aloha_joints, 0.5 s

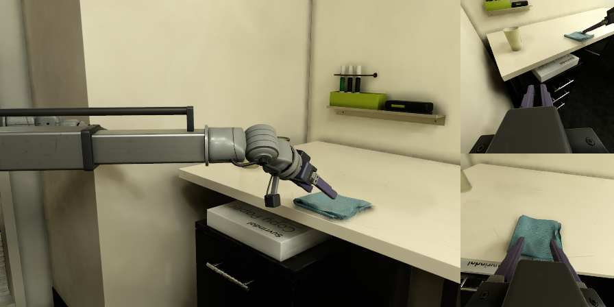R joints 37 180 180 43 -50 -56, 854 -621 790, 83 3 -56, 4 -100 0, 54. L joints -28 29 29 0 -28 0, 641 -145 814, 78 -42 -47, -47 -88 0, 13. Torso joints 436. Camera 149 -1140 1068, 63 74 -22, 76 -65 0
[-0.488, 0.029, 0.029, 0.001, -0.484, -0.002, 0.17, 0.646, 0.180, 0.180, 0.750, -0.876, -0.970, 0.67, 0.436]

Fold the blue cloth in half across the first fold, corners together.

[-0.488, 0.029, 0.029, 0.001, -0.484, -0.002, 0.17, 0.645, 0.181, 0.181, 0.749, -0.876, -0.968, 0.59, 0.436]
